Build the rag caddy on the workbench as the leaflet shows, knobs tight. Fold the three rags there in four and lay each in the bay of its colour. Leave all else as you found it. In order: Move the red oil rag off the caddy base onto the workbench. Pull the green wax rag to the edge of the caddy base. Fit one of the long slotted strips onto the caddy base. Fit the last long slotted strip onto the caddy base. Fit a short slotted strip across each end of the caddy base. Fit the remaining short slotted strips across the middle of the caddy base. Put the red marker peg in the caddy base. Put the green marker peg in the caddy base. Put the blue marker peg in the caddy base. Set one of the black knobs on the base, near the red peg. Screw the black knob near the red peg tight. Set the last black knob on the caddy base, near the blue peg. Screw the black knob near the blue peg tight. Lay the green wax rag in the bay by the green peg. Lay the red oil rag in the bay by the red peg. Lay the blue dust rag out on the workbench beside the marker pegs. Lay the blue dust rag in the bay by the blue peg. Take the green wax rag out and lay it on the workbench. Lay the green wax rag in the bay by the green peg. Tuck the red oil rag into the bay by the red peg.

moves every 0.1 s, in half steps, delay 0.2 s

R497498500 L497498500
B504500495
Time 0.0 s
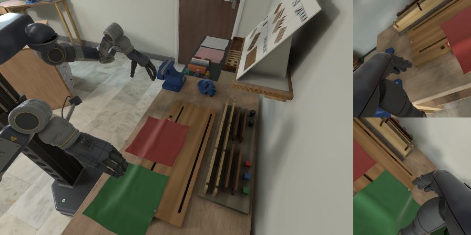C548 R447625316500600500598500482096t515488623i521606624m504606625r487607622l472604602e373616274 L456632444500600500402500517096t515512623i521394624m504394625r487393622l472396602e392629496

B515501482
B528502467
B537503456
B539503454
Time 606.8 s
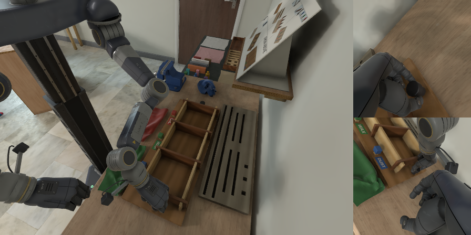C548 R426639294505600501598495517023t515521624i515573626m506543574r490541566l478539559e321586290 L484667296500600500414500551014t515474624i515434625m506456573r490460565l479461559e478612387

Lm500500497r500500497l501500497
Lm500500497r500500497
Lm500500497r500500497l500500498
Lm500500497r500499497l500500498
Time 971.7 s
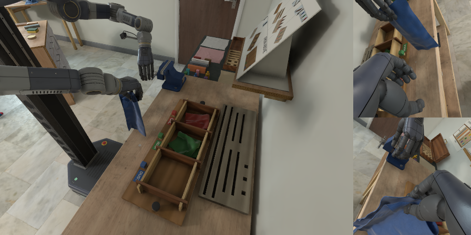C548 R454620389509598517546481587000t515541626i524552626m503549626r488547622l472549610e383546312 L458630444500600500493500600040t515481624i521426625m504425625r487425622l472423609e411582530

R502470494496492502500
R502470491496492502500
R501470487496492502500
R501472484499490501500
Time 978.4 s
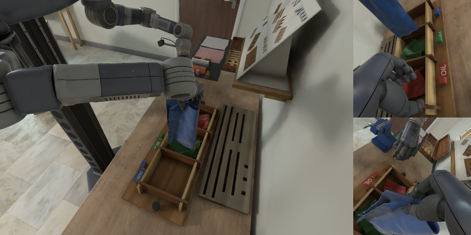C548 R507599354503600509527491596000t515541626i524552626m503549626r488547622l472549610e431539296 L505630426500600500494500600040t515481624i521426625m504425625r487425622l472423609e458582512

hold
hold
hold
hold
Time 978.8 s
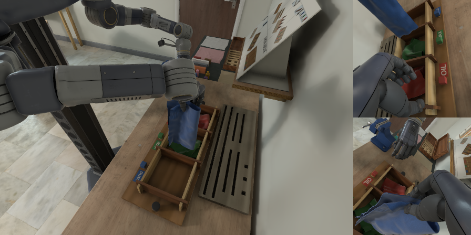C548 R507599354503600509527491596000t515541626i524552626m503549626r488547622l472549610e431539296 L505630426500600500494500600040t515481624i521426625m504425625r487425622l472423609e458582512

hold
hold
hold
hold
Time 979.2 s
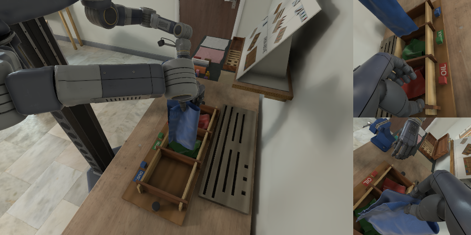C548 R507599354503600509527491596000t515541626i524552626m503549626r488547622l472549610e431539296 L505630426500600500494500600040t515481624i521426625m504425625r487425622l472423609e458582512

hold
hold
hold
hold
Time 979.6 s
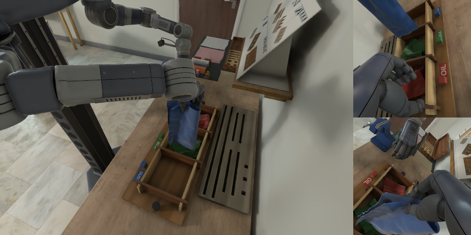C548 R507599354503600509527491596000t515541626i524552626m503549626r488547622l472549610e431539296 L505630426500600500494500600040t515481624i521426625m504425625r487425622l472423609e458582512

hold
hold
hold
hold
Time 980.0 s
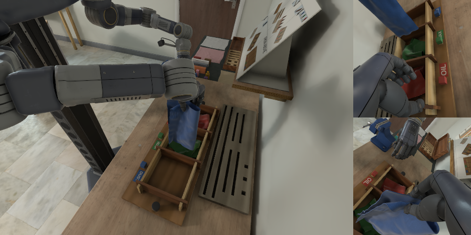C548 R507599354503600509527491596000t515541626i524552626m503549626r488547622l472549610e431539296 L505630426500600500494500600040t515481624i521426625m504425625r487425622l472423609e458582512

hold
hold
R496504499
R496510499497500500500
R496518499
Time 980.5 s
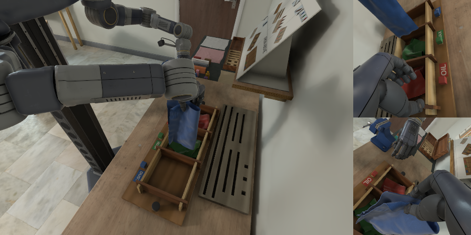C548 R507599354503600509527491596000t515541626i524552626m503549626r488547622l472549610e431540296 L505630426500600500494500600040t515481624i521426625m504425625r487425622l472423609e458582512

R497522500
R496522499
R497522497
R496522496
